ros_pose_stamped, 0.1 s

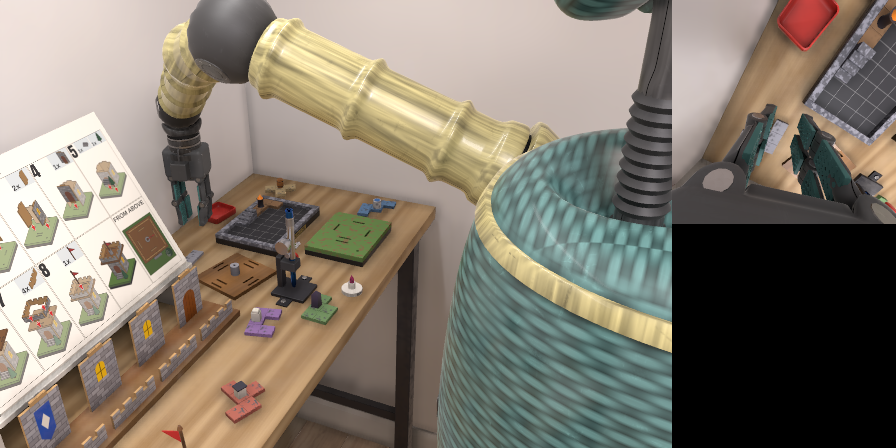R 880 -436 908, 0 0 -100, -96 -28 0, 31. Base. Camera 43 556 1574, 40 -78 -49, -90 -44 -3
pose: {position: {x: 0.8802, y: -0.4363, z: 0.9081}, orientation: {x: 0.801, y: -0.598, z: 0.000, w: 0.003}}
gripper: {position: 0.0310}
base: {forward: 0.0000, left: 0.0000, turn_left: 0.000}

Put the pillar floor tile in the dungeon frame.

pose: {position: {x: 0.8872, y: -0.3911, z: 0.8987}, orientation: {x: 0.763, y: -0.646, z: -0.001, w: 0.003}}
